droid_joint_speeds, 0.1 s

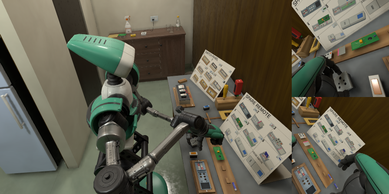R joints 121 87 -106 130 -94 63 -158, 412 -252 316, 1 0 -100, 91 41 1, 66, tips 16 6 125, 23 87 126, 6 87 126, -10 40 66, -21 39 60. L joints 17 10 -51 107 -19 -95 68, 412 19 45, 1 2 -100, -94 -35 -2, 24, tips 15 -19 124, 16 -73 125, 7 -44 64, -10 -41 57, -21 -40 52. Torso joints 325. Base. Camera 213 -852 993, -6 83 -56, 99 0 -10

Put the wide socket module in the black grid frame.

[0.00, 0.00, 0.00, 0.00, 0.00, 0.00, 0.00, 0.31, 0.000, 0.000, 0.000, 0.000, 0.000, 0.000, 0.000, 0.000, 0.000, 0.000, 0.000, 0.000, 0.000, 0.000, 0.000, 0.11, 0.02, 0.09, 0.32, 0.10, -0.34, -0.19, 0.90, 0.000, 0.000, 0.000, 0.000, 0.000, 0.000, 0.000, 0.000, 0.000, 0.000, 0.000, 0.000, 0.000, 0.000, 0.000, -0.002, 0.000, 0.000, 0.00]
